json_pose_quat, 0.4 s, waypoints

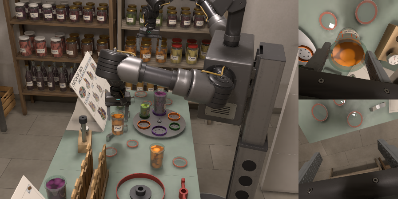R 501 -390 300, 0 0 -100, 98 19 0, 110. L 497 122 153, 1 0 -100, 91 42 1, 68. Base. Camera 33 1333 993, 22 -84 -50, -96 -28 4
{"right": {"position": [0.501, -0.390, 0.300], "rotation": [0.000, -0.636, -0.772, -0.001], "gripper": 0.110}, "left": {"position": [0.497, 0.122, 0.153], "rotation": [0.004, 0.539, 0.842, 0.002], "gripper": 0.068}, "base": [0.000, 0.000, 0.000]}

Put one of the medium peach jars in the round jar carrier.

{"right": {"position": [0.500, -0.390, 0.300]}, "left": {"position": [0.432, -0.014, 0.151], "rotation": [0.002, 0.571, 0.821, 0.001], "gripper": 0.058}}
